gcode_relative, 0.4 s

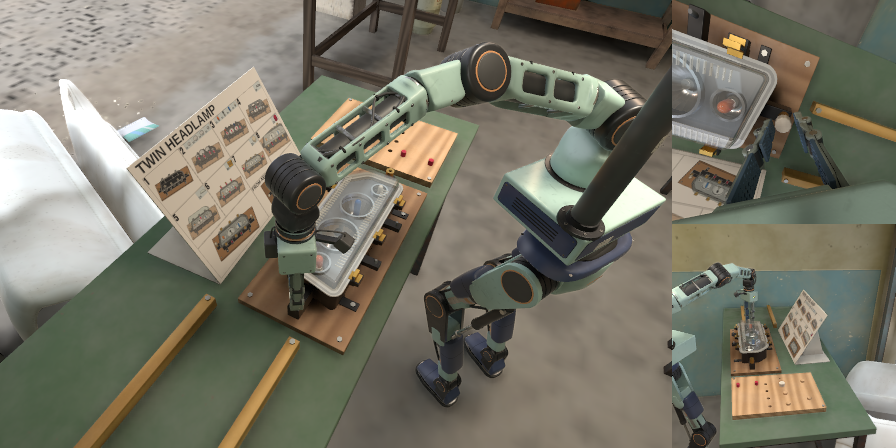R 94 675 78, 1 0 -100, -93 37 0, 36. Base. Camera -310 866 765, 56 -37 -74, -49 -87 6

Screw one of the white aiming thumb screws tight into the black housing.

G91 G1 X-0.3 Y-0.6 Z0.4 A0.0 B0.0 C8.1 S36.0
